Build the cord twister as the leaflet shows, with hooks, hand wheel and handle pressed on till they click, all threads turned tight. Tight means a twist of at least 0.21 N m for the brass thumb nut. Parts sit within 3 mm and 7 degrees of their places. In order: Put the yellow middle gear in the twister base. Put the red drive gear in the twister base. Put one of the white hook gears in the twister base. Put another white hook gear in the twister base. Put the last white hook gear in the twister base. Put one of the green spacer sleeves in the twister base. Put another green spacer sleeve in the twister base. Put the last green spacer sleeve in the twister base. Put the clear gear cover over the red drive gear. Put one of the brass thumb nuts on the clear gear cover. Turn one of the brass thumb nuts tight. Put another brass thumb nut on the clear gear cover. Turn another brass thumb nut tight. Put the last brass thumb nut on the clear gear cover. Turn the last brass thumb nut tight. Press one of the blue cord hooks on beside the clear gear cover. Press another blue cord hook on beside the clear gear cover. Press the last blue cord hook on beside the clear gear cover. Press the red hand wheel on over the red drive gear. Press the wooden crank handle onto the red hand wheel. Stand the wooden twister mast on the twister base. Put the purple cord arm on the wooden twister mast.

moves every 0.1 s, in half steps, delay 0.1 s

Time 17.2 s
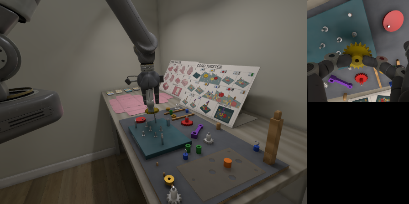C519 R492565415501600501502499600019t500476658i530601673m500519660r470601673e443416383

R490538445500516500500
R494542466498510501500
R498536486
R499524496
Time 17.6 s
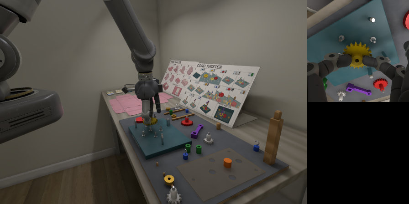C519 R490572404500600500513500599019t500476658i530601673m500518660r470601673e446417381

hold
hold
hold
R499506502
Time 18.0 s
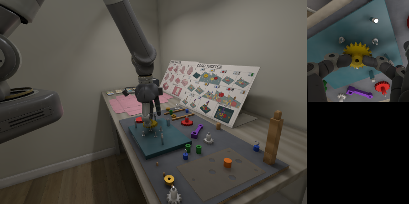C519 R490574404500600500513500599019t500476658i530601673m500519660r470601673e448419382

R497512503
R497512503
R499510502
R500512500
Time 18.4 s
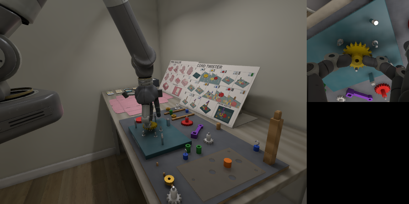C519 R490577404500600500513500599019t500476658i530601673m500519660r470601673e449420383

R500516500
R500520500
R500520500
R500512500
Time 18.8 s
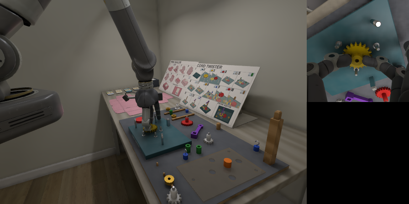C519 R490580404500600500513500599019t500476658i530601673m500518660r470601673e451422384

hold
hold
R500502500498500501500t500502499m500497499
Rt500500499m500499500
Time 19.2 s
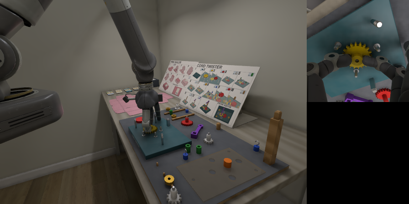C519 R490581404500600500513500599019t500476658i530601673m500519660r470601673e452423385

Rt500498500m500501500
Rt500497500m500503500
Rt500496500m500504500
Rt500493501i500507496m500509500r500506496
Rt500496500i500515491r500515490
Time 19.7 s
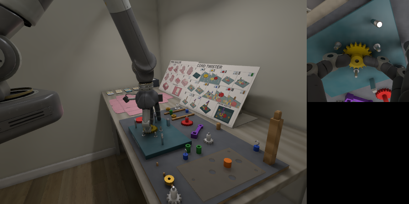C519 R490581404500600499513501599024t500473657i530601673m500521660r470601673e452423385

Ri500516489r500516490
Ri500514489r500517488
Ri500510492
R500494500
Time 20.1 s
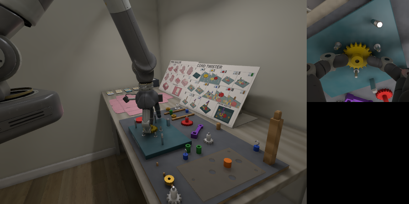C519 R490582404500600499513501599035t500469657i530617663m500528660r470619662e452423385

R500486500i500504497
R499472498r500501499
R499460498r500501499
R500452500
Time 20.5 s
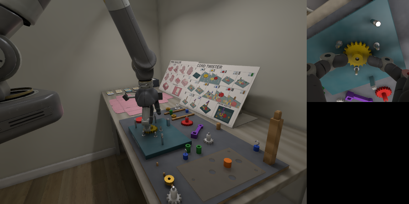C519 R490578404500600499513501599036t500469657i530625657m500529660r470624658e450421384

R501450502
R500456500
R500468500
R500482500500500500500
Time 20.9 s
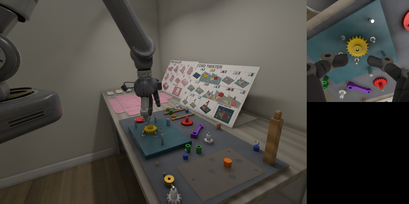C519 R490568404500600499513501599036t500469657i530625657m500529660r470624657e443415380

hold
hold
R500500500
hold
Rt500498503m500502503
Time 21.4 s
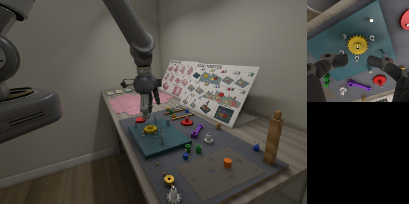C519 R490565404500600499513501599036t500469657i530625657m500529660r470624657e441414379

Rt500486513m500515513
Rt500465520m500538519
Rt500447516m500547515
Rt500454507m500540506
Rt500471499m500527499
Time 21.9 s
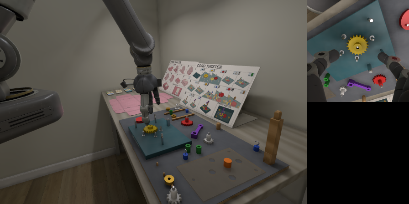C519 R490565404500600499513501599101t500438677i530625657m500563679r470624657e441414379

Rt500486497
hold
hold
R500502500t500508500m500492500
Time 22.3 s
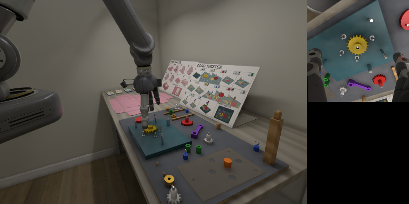C519 R490565404500600499513501599152t500408676i530625657m500590678r470624657e441414379

R500504500t500512500m500488500
R500502500m500489499
R502496499t500508499m500490499
R502492501t500507499m500489500
